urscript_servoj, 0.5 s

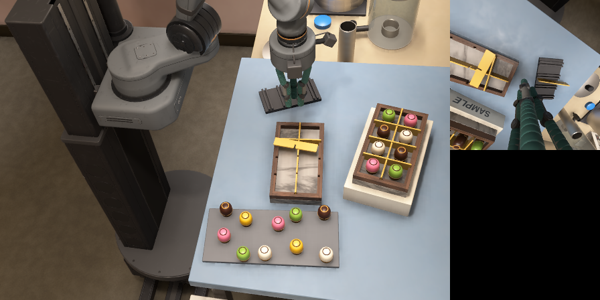R joints -29 45 5 129 -14 53 79, 441 9 930, 0 0 -100, -94 33 0, 18. Torso joints 704. Base. Camera 571 -888 1947, -21 57 -80, 97 19 -12
servoj([-0.5061, 0.7816, 0.0935, 2.2526, -0.2375, 0.9251, 1.3806])
rq_move(219)
set_torso([0.704])
set_base([0.000, 0.000, 0.0000])

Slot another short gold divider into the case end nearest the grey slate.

servoj([-0.6886, 0.8415, 0.0640, 2.2951, -0.2399, 0.9076, 1.8752])
set_base([0.000, 0.000, 0.0001])
